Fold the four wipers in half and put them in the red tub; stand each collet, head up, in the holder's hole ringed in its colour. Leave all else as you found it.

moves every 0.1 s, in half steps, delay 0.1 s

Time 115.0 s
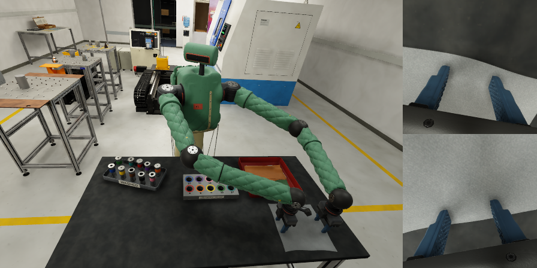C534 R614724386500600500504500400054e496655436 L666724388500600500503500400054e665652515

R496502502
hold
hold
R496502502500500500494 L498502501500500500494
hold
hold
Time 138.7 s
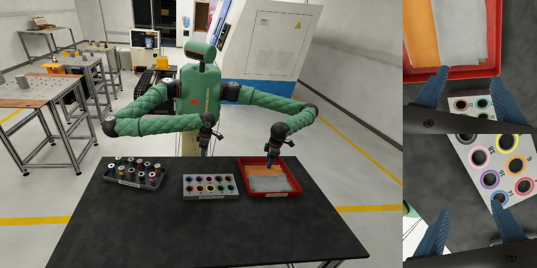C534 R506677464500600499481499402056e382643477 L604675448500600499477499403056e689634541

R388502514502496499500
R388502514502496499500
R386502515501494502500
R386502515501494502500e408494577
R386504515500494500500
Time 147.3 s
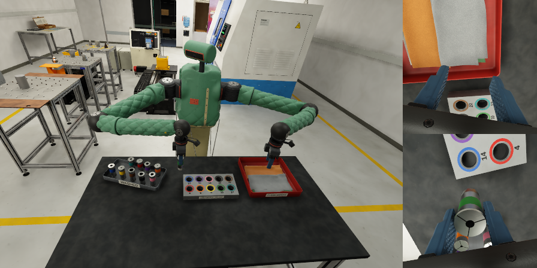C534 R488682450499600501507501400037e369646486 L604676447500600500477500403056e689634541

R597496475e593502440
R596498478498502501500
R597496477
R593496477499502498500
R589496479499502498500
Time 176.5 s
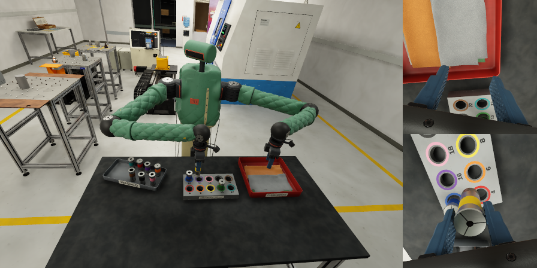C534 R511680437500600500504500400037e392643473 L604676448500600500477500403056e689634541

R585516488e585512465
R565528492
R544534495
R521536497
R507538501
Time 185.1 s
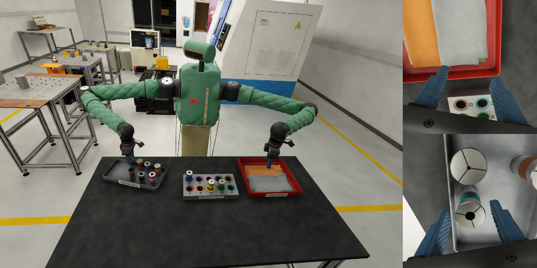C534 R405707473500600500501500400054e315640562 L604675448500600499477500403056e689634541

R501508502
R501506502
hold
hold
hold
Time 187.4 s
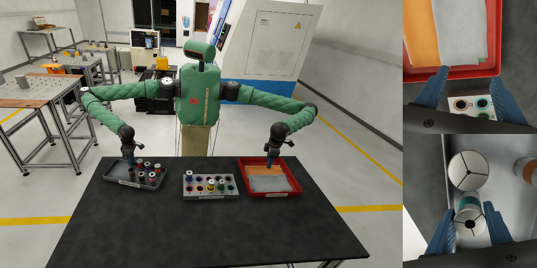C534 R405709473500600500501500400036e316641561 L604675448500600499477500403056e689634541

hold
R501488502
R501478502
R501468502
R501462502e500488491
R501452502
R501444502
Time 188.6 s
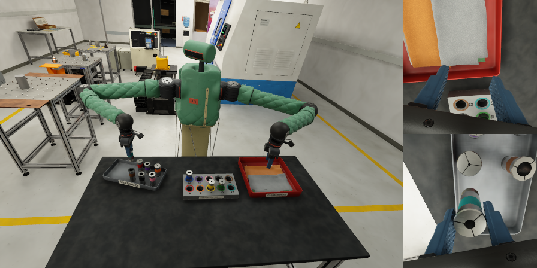C534 R407687473500600500501500400036e316636559 L604675448500600499477500403056e689634541

R578452482
R591470478500498500500
R593484477e542510395
R590494481e543508401
R590494481
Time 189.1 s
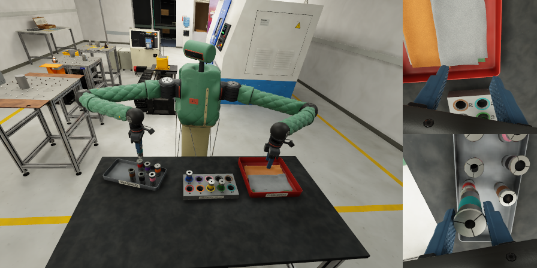C534 R427679468500600501501501400036e325637536 L604676447500600500477500403056e689634541

R588496481
R589496479
R589498479
R593496477
R594496479500498500500e570506408
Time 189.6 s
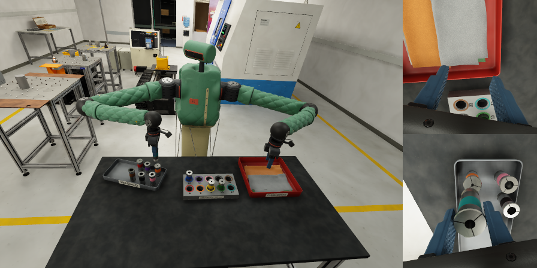C534 R451679462500600500501500400036e340641513 L604675448500600500477500403056e689634541

R591496478
R591494478
R589494479
R592496480497498499500
R594498479e584504429
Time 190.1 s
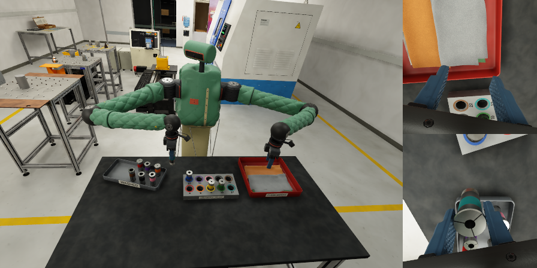C534 R478679456499600500503500400036e359642493 L604676448500600500477500403056e689634541

R594496479
R591496478
R591496478
R589496479
R589494479
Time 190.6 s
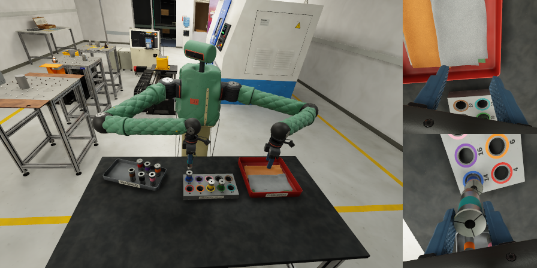C534 R501679451499600500503500400036e382643478 L604676447500600500477500403056e689634541

R591496478e593500453
R587496478e589500459
R587494478e593502462
R587496480e594504466
R586496480499498498500e590498470
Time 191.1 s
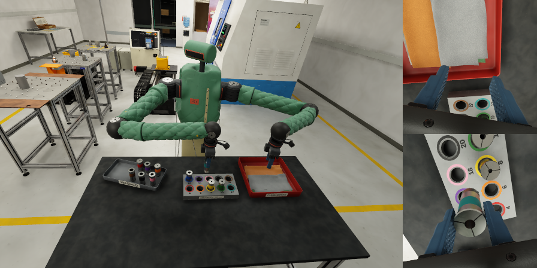C534 R527679444499600500503500400036e405642468 L604676448500600500477500403056e689634541

R579496481
R575496481
R573500482
R571508483
R563518484
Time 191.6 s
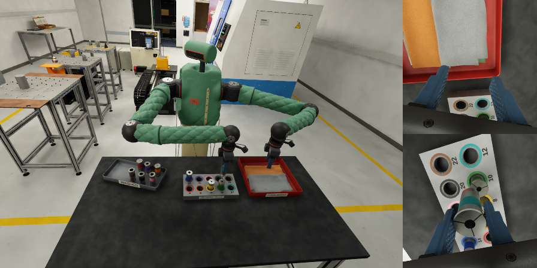C534 R546680439500600500504500400036e425642463 L604676448500600499477499403056e689634541

R554526488
R534530493
R517532499e528516498
R504532498
R500532500
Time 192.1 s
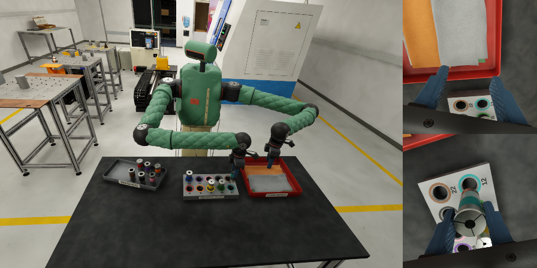C534 R557689437500600500504500400036e433645462 L604676448500600499477499403056e689634541

R499532503
R500530504
R499524503
R498520501
hold
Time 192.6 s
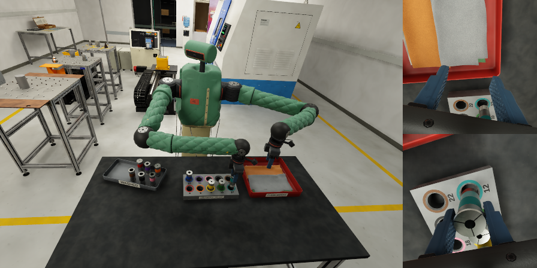C534 R558697437500600500504500400036e434650463 L604676448500600499477499403056e689634541

R497500503
hold
hold
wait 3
R496494502
hold
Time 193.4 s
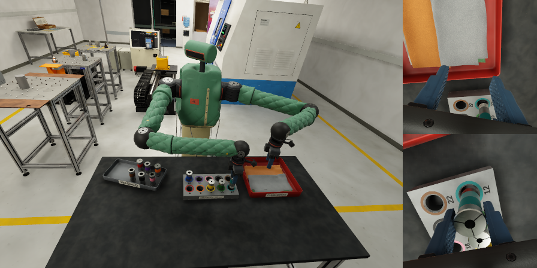C534 R557698437500600500504500400036e433650463 L604676448500600499477499403056e689634541

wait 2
R497498503
R498500505
R498504505
R497506503
R497510503
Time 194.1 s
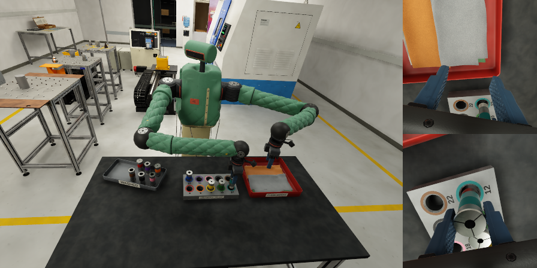C534 R557700437500600500504500400036e433651463 L604676448500600499477499403056e689634541

R497512503
R499514503
R498514501
R498514501
R496514502
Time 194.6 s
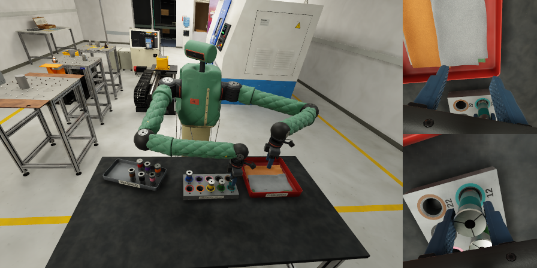C534 R557705437500600500504500400036e433654463 L604676448500600499477499403056e689634541

R497512503
R497510503
R499506503
R498502501
hold
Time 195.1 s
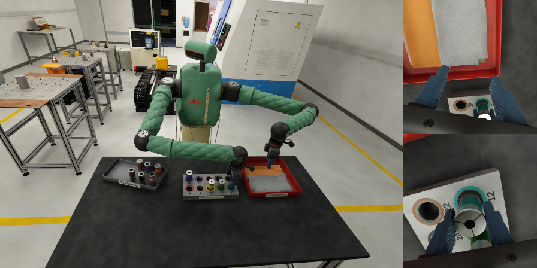C534 R557708437500600500504500400036e433656464 L604676448500600499477499403056e689634541

hold
hold
R499498503500500500517
hold
hold
hold
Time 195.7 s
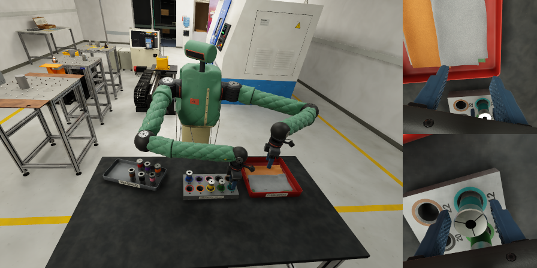C534 R557708437500600500504500400053e433656464 L604676448500600499477499403056e689634541

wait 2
R496486502
R496474502e507486497
R497458503
R495450504
R486444504
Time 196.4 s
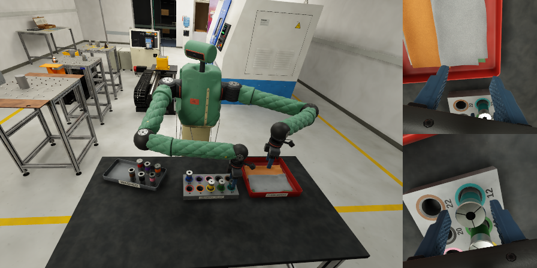C534 R557701437500600500504500400053e433652463 L604676448500600499477499403056e689634541

R471446504
R440454508
R410462510
R398480512e415496517
R398490514e417500521
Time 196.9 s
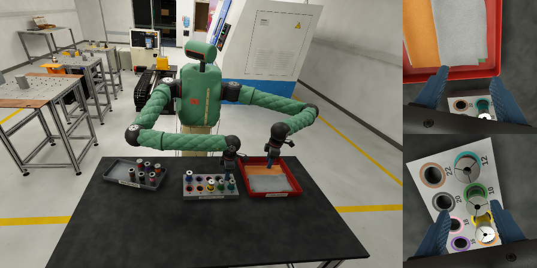C534 R540692439500600500504500400053e417647465 L604676448500600499477499403056e689634541

R398496514e419504524
R401498515e420506528
R400498513500502500500e418502531
R398498512
R396498513
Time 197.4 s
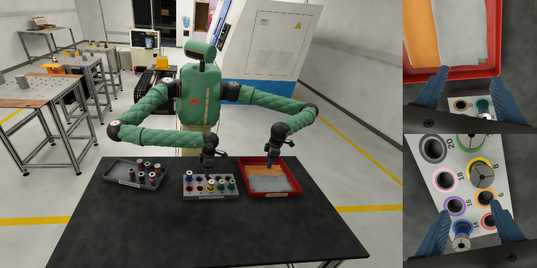C534 R511692441500600499503499400053e391647473 L604676448500600499477499403056e689634541

R395496515
R392498514501502502500
R392498514e420498550
R394498513e421496554
R394498513e423496557
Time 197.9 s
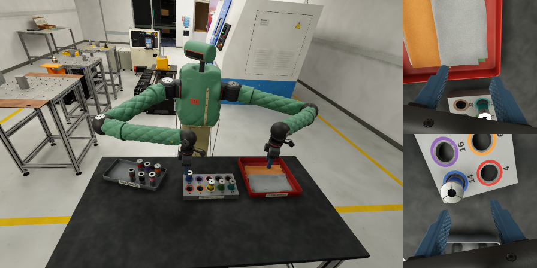C534 R486691444500600499502499400053e368646487 L604675448500600499477499403056e689634541

R392498514e425498561
R394498513500502500500e428500564
R397498514e434494563
R394498513
R396496513
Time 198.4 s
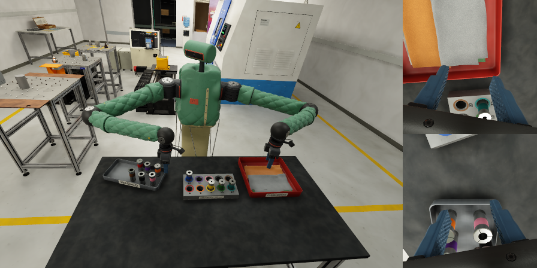C534 R456692447500600499502499400053e347644505 L604676448500600499477499403056e689634541

R398496514
R398498512500502500500
R402500512
R411500512e461490560
R415500512
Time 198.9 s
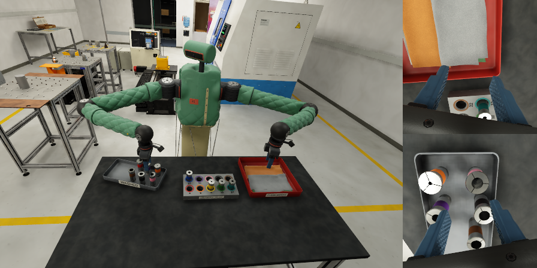C534 R431692449500600499501499400053e332642525 L604675448500600499477499403056e689634541

R424504511
R428512511
R438518509
R450524505
R467528504
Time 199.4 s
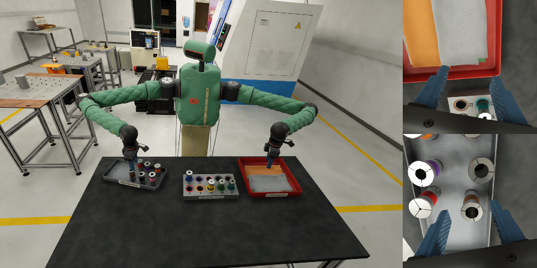C534 R415696450500600500501500400053e324641538 L604675448500600499477499403056e689634541

R480526505
R491524504
R495522504
R499520503
R501520502
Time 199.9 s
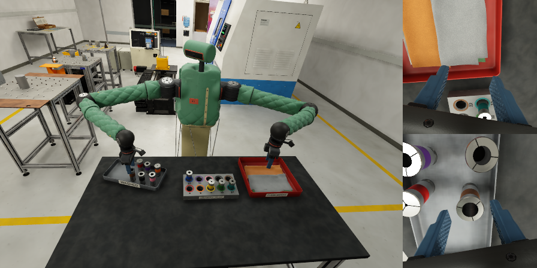C534 R412703451500600500501500400053e323643541 L604675448500600499477500403056e689634541

R501518502
R501518502
R499516503
R501514502
R501508502500500500500
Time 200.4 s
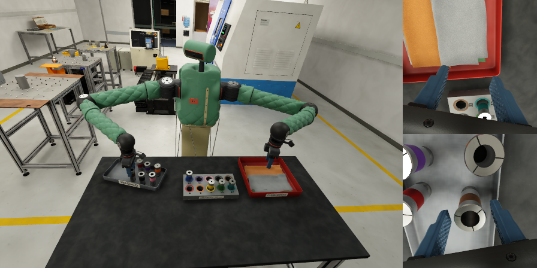C534 R412708451500600500501500400053e323645541 L604675448500600499477500403056e689634541

R501506502e507502486
Re507498486
hold
hold
hold
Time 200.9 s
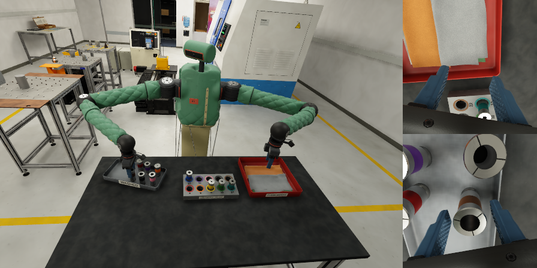C534 R412709451500600500501500400053e323644540 L604675448500600499477500403056e689634541

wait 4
R503498501
hold
hold
R499496503
R499496503500500500492
hold
hold
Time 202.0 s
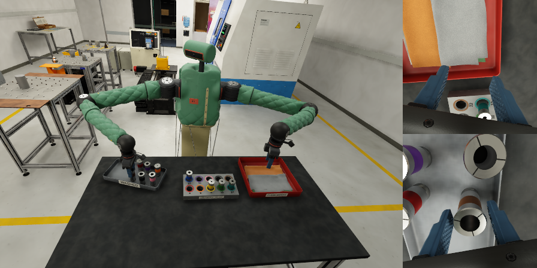C534 R413709451500600500501500400045e323644540 L604675448500600499477499403056e689634541

hold
R501498502500500500460
R501498502500500500460
R501498502500500500490
R501498502500500500490
R501498502500500500490
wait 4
R502488504
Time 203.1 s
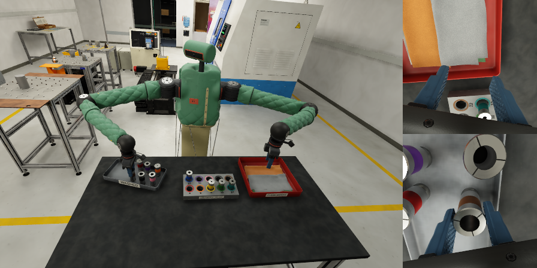C534 R413709451500600500501500400036e323644540 L604675448500600499477500403056e689634541

R502476504
R501462502
R501452502
R501442502
R501434502
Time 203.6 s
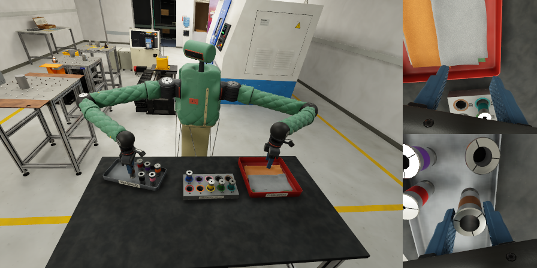C534 R413700451500600500501500400036e323642540 L604675448500600499477500403056e689634541

R503424503
R510418502
R536422501e518484459
R564436501e529488438
R591456502e537494423
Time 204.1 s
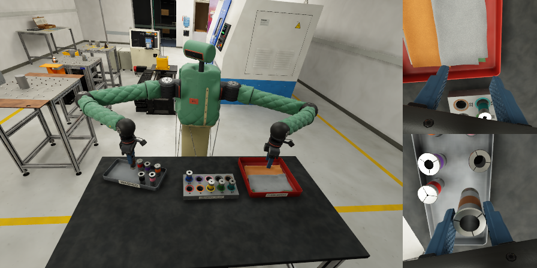C534 R420682451500600500501500400036e326638535 L604675448500600499477499403056e689634541

R605476503500498500500
R607488504
R603494503
R598496503
R604496505e563508416
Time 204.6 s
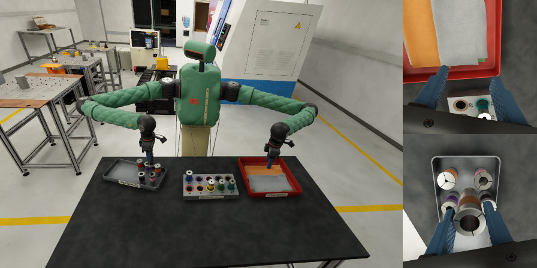C534 R447679452500600500502500400036e338639514 L604676447500600500477500403056e689634541

R603496503e569502415
R606496502500498500500
R605498503
R607494504
R605498504
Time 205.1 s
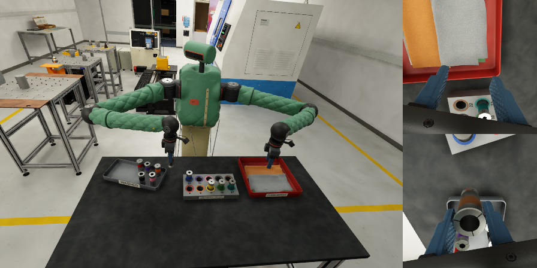C534 R475679452499600501502501400036e357640494 L604676447500600500477500403056e689635541

R605496504499498498500
R605496504e594504432
R605496503e596500436
R603496503e594502441
R605500503e598506444
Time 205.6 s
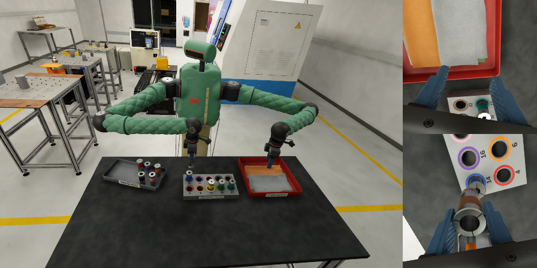C534 R503680453500600501503501400036e381640478 L604676448500600500477500403056e689634541

R602494502
R603496503
R601496504
R597496504
R592496504
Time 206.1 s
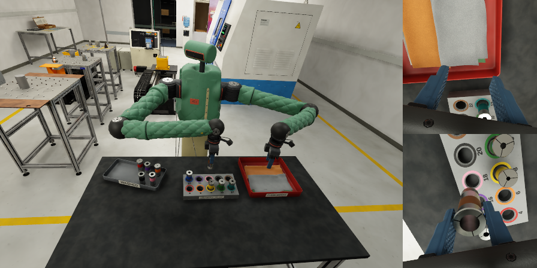C534 R530679454500600501503501400036e406641467 L604676448500600500477500403056e689634541

R588498504
R588508504e591504478
R580520503
R565528503
R543534502
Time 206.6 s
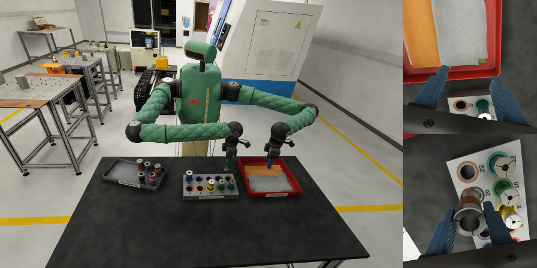C534 R552684454499600500503500400036e427642462 L604676448500600499477499403056e689634541

R521538503
R505538502
R499536503
R499534503500498500500
R501530502
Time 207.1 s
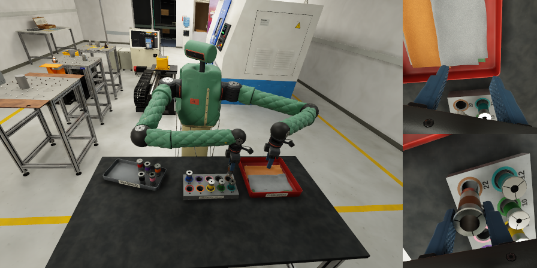C534 R556696455500600500504500400036e430648463 L604675448500600499477499403056e689634541

R499524503
R497514503
hold
hold
hold
hold
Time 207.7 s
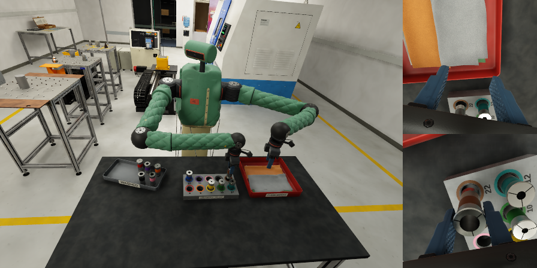C534 R556699455500600500504500400036e430650463 L604676448500600499477499403056e689634541

hold
hold
hold
R496494502
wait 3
R499500503
R499502503
R497504503
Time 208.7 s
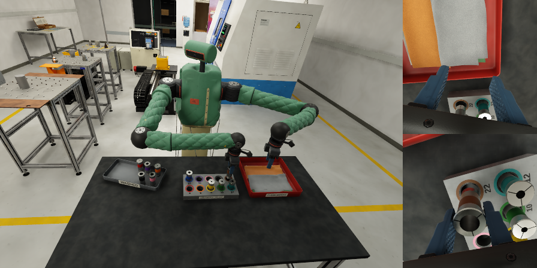C534 R556699455500600500504500400036e430651463 L604676448500600499477499403056e689634541

R497506503
R499512503
R498514501
R498514501
R496514502e504506500
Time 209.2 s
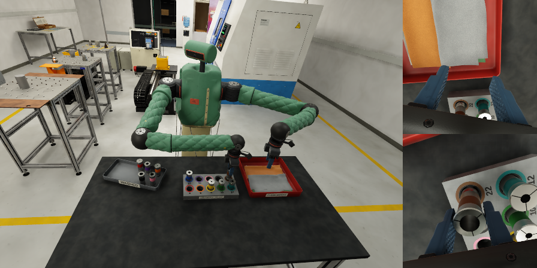C534 R555703455500600500504500400036e430653464 L604676448500600499477499403056e689634541

R497514503
R499514503
R499514503
R498510501
R496504502
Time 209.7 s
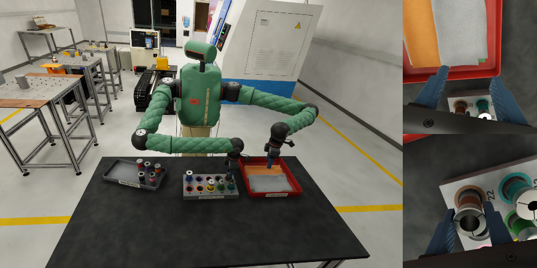C534 R555708455500600500504500400036e430654464 L604676448500600499477499403056e689634541

R497502503
R499500503
hold
hold
R499498503500500500513
hold
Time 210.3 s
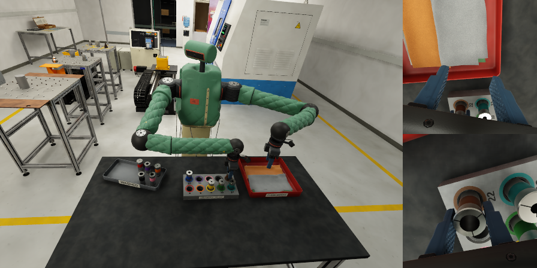C534 R555708455500600500504500400036e430655464 L604676448500600499477499403056e689634541

hold
hold
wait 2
R496488502
R498476501
R498460501
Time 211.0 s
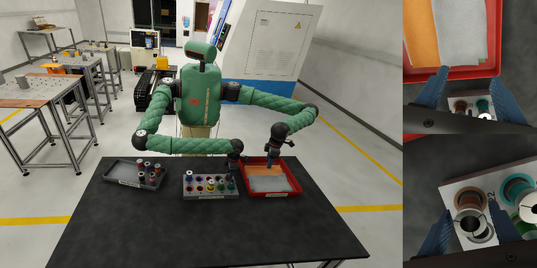C534 R555707455500600500504501400049e430654464 L604676448500600499477499403056e689634541

R497452503
R491446504
R478444506
R449450508
R417458512e428480511
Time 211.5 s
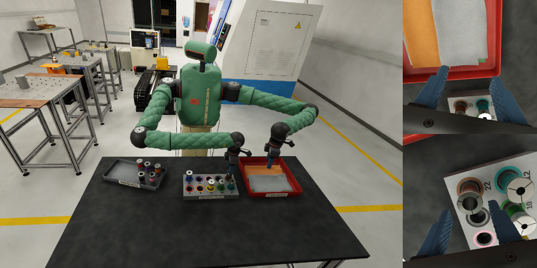C534 R553695455500600500504500400049e425648463 L604676448500600499477499403056e689634540

R403474514
R401488515500500500505
R404498516
R404498516
R404498516500502500500
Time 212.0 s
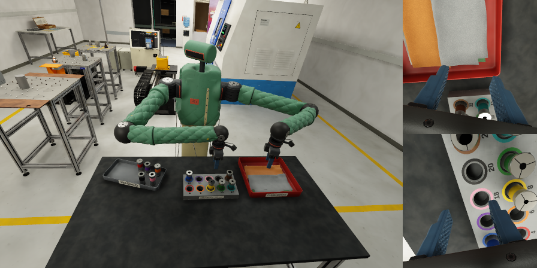C534 R528691458500600500504500400054e401646469 L604675448500600499477499403056e689634541

R400498517
R400498517e414496542
R399498515
R401496515
R401498515
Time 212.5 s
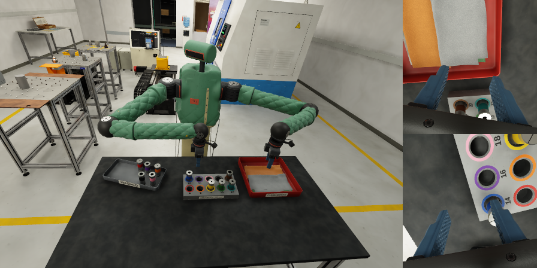C534 R502691461500600500503500400054e375646481 L604675448500600499477499403056e689634541

R397498514501502502500
R397498514
R399498515e420492565
R399498515500502500500
R400498517
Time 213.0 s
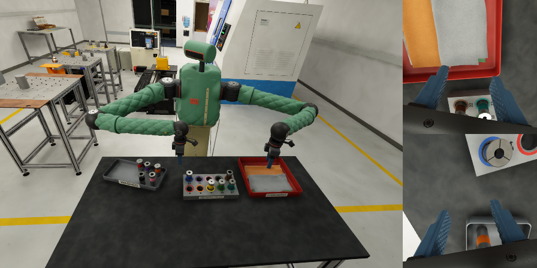C534 R473691464500600500502500400054e352644499 L604676448500600499477499403056e689635541

R402498516
R399500515
R403500514
R406500515e447488577
R409500513e451486575
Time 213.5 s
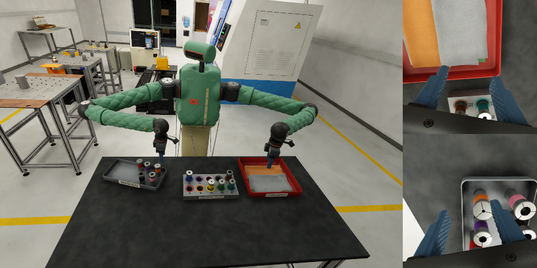C534 R450691467500600500501500400054e334642521 L604675448500600499477499403056e689634541

R414498513500502500500e458488572
R421500514e465494567
R426504512
R430514510
R441522510
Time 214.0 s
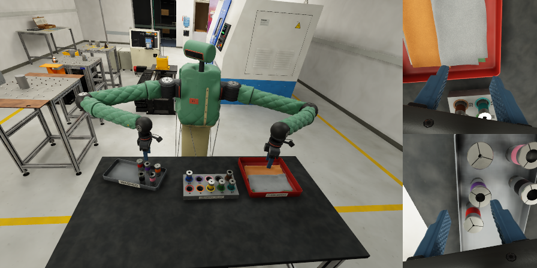C534 R427693470500600500501500400054e322639541 L604675448500600499477499403056e689634541

R453526508
R468526506
R482524504
R493524503
R497522503
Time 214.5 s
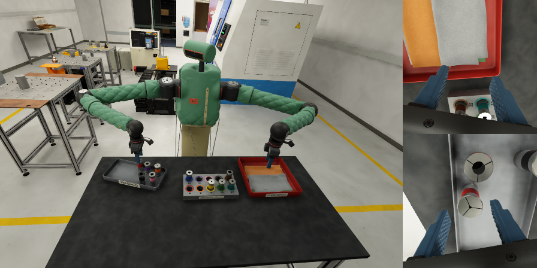C534 R419700471500600500501500400054e320640548 L604675448500600499477499403056e689634541

R499520503
R499520503
R501520502
R501518502
R501516502
